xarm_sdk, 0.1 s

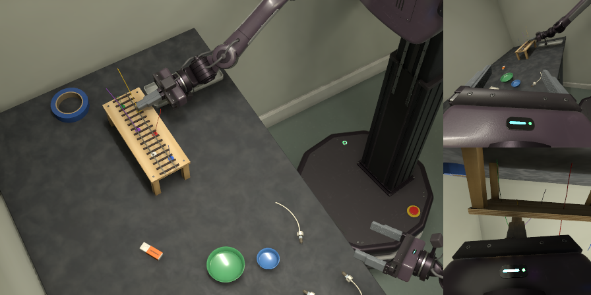R 657 -354 961, 99 -9 -9, 8 98 -16, 0. L 476 367 1065, 41 -91 -7, -84 -35 -41, 110. Base. Camera 1132 741 2604, -30 -44 -85, -80 60 -3
right.set_servo_cartesian([656.5, -354.1, 961.1, -120.9, 79.5, -125.9])
right.set_gripper_position(0)
left.set_servo_cartesian([476.4, 367.1, 1064.8, -99.5, -65.2, -147.1])
left.set_gripper_position(850)
base.move(0.0, 0.0, 0.0)

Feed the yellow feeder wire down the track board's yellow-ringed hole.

right.set_servo_cartesian([656.5, -354.3, 961.0, -121.0, 79.6, -126.0])
right.set_gripper_position(108)
left.set_servo_cartesian([476.3, 367.1, 1064.9, -99.4, -65.2, -147.2])
